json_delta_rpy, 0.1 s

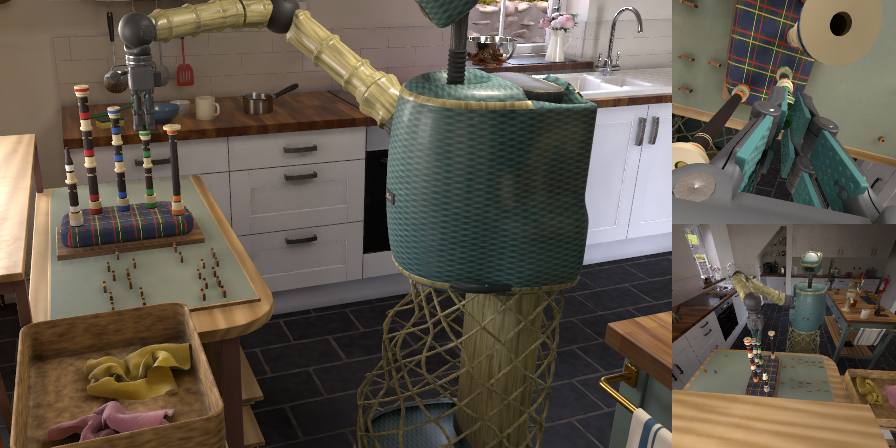R 774 -276 304, 1 0 -100, 11 -99 0, 7. Base. Camera 724 1599 741, -22 -91 -36, -97 23 1

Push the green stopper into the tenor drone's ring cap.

{"arm": {"grip": 0.00}}
